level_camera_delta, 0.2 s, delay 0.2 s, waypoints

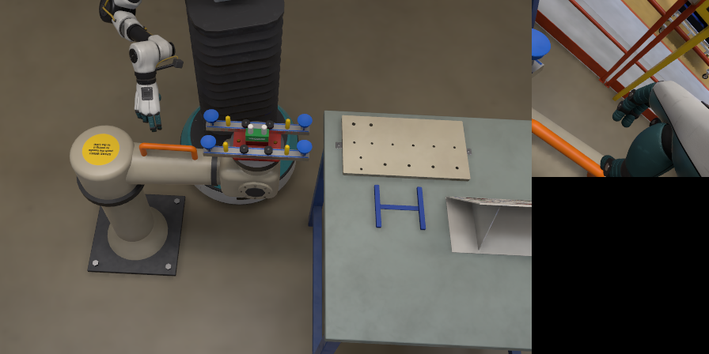R -314 1547 1036, 0 100 0, 7 0 -100, 43, tips 15 18 124, 23 76 125, 7 76 126, -10 40 66, -22 39 59. Base. Camera 2524, 2 88 47, 100 -2 0

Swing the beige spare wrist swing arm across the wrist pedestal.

R501543500500500500501t500501500i500499500m500500500r500500499l500500500 B500499500
